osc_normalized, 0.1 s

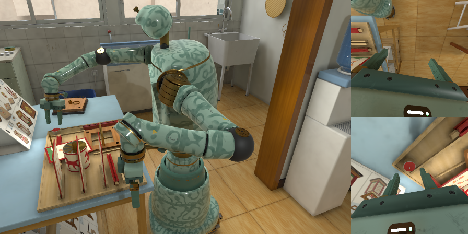R 665 -140 78, 7 22 -97, -95 30 0, 54. L 239 486 176, 1 -1 -100, 0 100 -1, 110. Base. Camera 208 1031 717, -14 -87 -48, -99 15 2

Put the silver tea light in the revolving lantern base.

[-0.002, 0.002, -0.039, 0.000, 0.000, 0.000, 0.01, 0.000, 0.000, 0.000, 0.000, 0.000, 0.000, -1.00, 0.000, 0.000, 0.000]
